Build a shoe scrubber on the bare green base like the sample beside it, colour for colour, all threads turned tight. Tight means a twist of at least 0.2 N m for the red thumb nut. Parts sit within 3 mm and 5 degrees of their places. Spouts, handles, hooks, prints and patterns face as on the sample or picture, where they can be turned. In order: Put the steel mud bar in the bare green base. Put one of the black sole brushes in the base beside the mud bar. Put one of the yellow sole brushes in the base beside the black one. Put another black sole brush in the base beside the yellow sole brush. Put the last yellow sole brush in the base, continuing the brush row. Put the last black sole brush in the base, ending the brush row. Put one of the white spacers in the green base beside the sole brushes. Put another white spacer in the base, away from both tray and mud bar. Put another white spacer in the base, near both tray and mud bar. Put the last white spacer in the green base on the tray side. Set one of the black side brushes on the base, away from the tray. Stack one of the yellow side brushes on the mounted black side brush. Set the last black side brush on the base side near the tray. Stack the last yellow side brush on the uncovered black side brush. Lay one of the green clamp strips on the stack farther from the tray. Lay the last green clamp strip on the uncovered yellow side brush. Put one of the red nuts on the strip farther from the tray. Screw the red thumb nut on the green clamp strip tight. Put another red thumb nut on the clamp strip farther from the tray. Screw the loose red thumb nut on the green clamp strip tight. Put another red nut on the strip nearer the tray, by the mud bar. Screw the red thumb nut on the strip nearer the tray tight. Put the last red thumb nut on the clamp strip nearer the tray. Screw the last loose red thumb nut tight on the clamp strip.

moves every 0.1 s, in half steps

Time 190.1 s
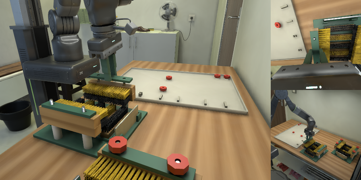C523 R477544389505599513461514409023e448418440

R497512501
R498512499495500502500
R500510500488500503500
R499506502487500505500
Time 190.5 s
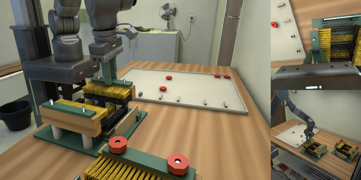C523 R477547389504600509461510408023e449419440

R499502502
R499500502
hold
hold
R499500502500500500511
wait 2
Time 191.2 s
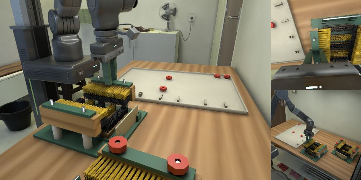C523 R477548389502600506461507408023e450419441

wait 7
R498498504
hold
hold
hold
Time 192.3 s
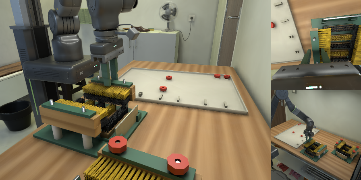C523 R477548389502600506461507408034e450419441

R499490502
R500478504
R506462510
R518454518498500499506
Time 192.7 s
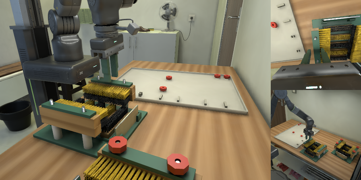C523 R477543390502600506461507408034e448417443

R540462537497502501500
R560478555
R568504561497504501500
R569526560497504501500
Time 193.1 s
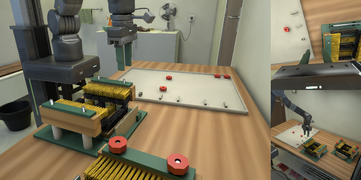C523 R487538398502600505460505409040e452414451

R569540560497502501500
R569544560497502501500
R567544559498504499500
R566544556498504499500
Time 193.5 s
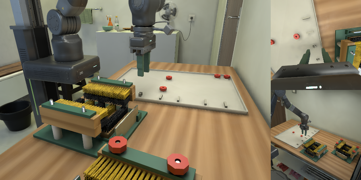C523 R505549413501600502457502410040e464419456

R566544558498504499500
R564544557498502499500
R556540549498502499500
R545534539498502499500
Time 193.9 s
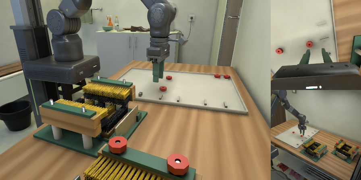C523 R519559425500600501455501411040e476426461

R529524527498502499500
R515514516
R506506507500500500500
hold
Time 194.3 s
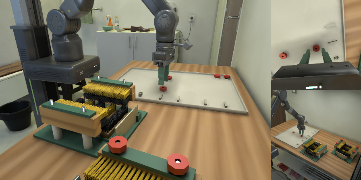C523 R523562429500600500454500411040e480429463

hold
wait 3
R498498499
hold
hold
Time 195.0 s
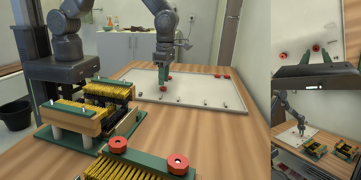C523 R523563428500600500454500411040e480429462

hold
R500506500
R500514500500498500500
R498524499
R498528499500498500500
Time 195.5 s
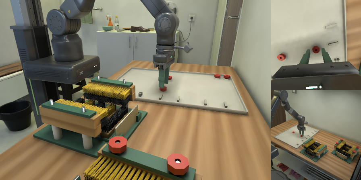C523 R523566428500600500455500411040e482431462

R500524500
R499516502
R497508501
hold
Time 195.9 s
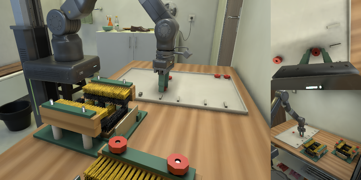C523 R523570428500600500456500410040e484434461

hold
R499498502500500500475
hold
hold
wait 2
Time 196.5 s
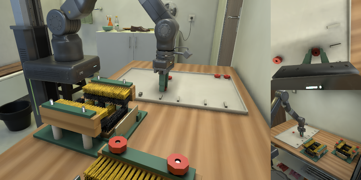C523 R524570428500600500456500410027e484434461

hold
hold
hold
R498488499
R498474499
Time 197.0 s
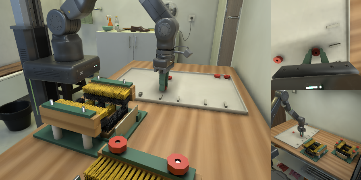C523 R524568428500600500456500410026e484433461

R493454492500496500500
R485442480500492500500
R471442455500484500500
R457448433500476500500
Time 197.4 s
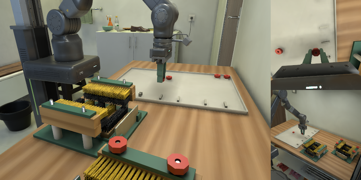C523 R519557421500600500464500407026e476427460

R449450420500472500500
R447450420500472500500
R447452420498472499500
R448452418498470499500
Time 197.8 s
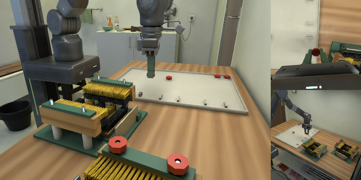C523 R508546403501600500486500401026e465422452

R448452418499470502500
R447454417499470502500
R445464416500470500500
R444474413500470500500
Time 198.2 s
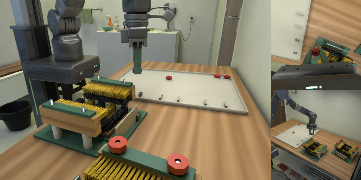C523 R497538386500600501506501400026e457420445

R442488413497468501500
R443496411497468501500
R443498411498468499500
R443498411500466500500
